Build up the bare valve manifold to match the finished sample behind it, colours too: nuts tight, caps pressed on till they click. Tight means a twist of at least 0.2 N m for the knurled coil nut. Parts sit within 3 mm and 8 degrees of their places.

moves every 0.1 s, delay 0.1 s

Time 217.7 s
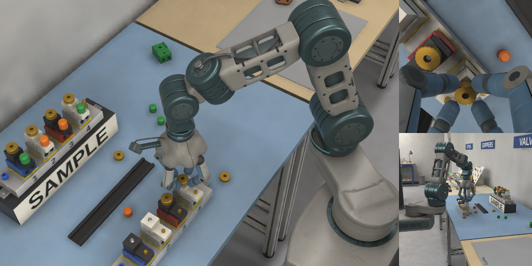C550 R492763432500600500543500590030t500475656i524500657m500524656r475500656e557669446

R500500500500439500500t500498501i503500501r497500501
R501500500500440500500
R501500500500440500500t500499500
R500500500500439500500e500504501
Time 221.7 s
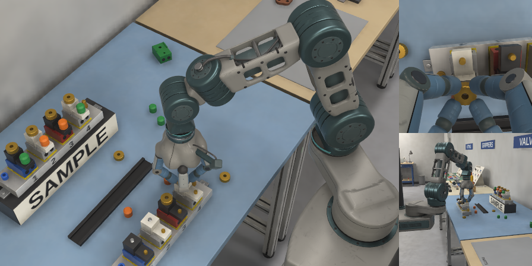C550 R492764432500600500400500503021t500480656i520500657m500520656r480500656e557670446

R500500500500560500500
R500500500500560500500
R500500500500560501500
R500500500500561501500
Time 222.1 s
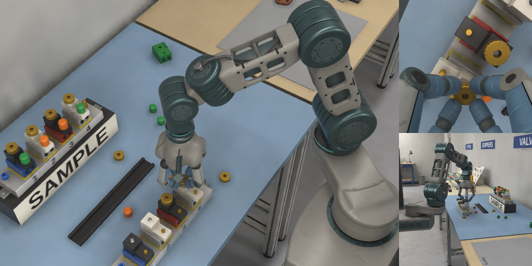C550 R492764432500600500440500580021t500480656i520500657m500520656r480500656e556670446

R500500500500561500500
R500500500499560500500
R500500500500560500500t500504499i493500497m500494497r507500497
R500499500500560500500t500499500i501500500m500499500r501500500
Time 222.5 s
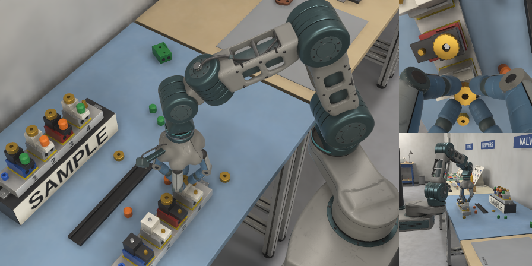C550 R492764432500600500525500597021t500480656i520500657m500520656r480500656e556669446

R500499500500534500500t500498500i502500500m500502500r498500500
R500498500500486500500t500496500i504500500m500504500r496500500
R500498500500452500500t500493500i508500500m500507500r493500500e502503501
R500499500500441500500m500507500r493500500
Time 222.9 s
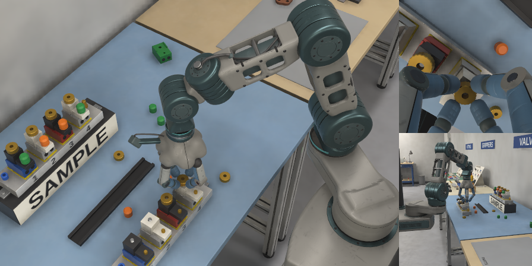C550 R492763432500600500552500585027t500477656i523500657m500523657r477500657e557669446

R501500500500439500500t500496501m500505501
R500500499500439500500t500498501
R500501500500440500500
R500500501500440500500m500501500
